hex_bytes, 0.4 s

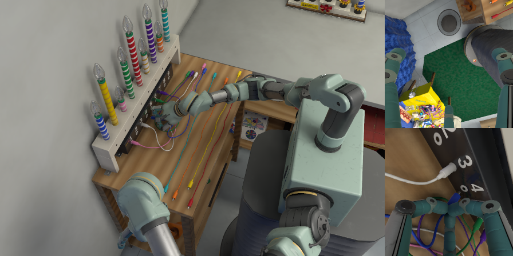R -177 1271 947, -64 72 26, -2 -35 94, 1, tips 0 -9 133, 6 3 130, -8 6 133. L -122 940 332, 0 100 0, 27 0 96, 142, tips 0 82 147, 71 -41 147, -71 -41 147. Base. Camera 1303, -2 82 58, 100 3 0

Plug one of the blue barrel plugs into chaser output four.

8738258846F77CA916FFF800800800800800800800800800800800800800800800000800800800800800800800800800800800800
